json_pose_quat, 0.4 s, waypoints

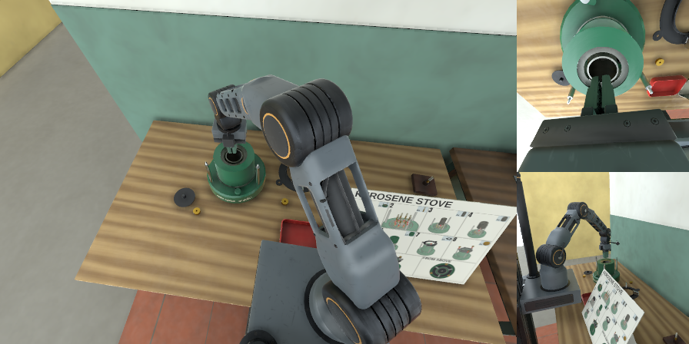R 461 335 210, 0 0 -100, 10 -100 0, 3. Base. Head 9 58. Camera 8 177 820, 52 8 -85, 16 -99 0
{"arm": {"position": [0.461, 0.335, 0.210], "rotation": [0.001, 0.999, 0.049, -0.002], "gripper": 0.003}, "base": [0.000, 0.000, 0.000], "head": [0.160, 1.019]}

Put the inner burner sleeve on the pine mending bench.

{"arm": {"position": [0.461, 0.336, 0.204], "rotation": [0.003, 0.999, 0.048, -0.001], "gripper": 0.007}}
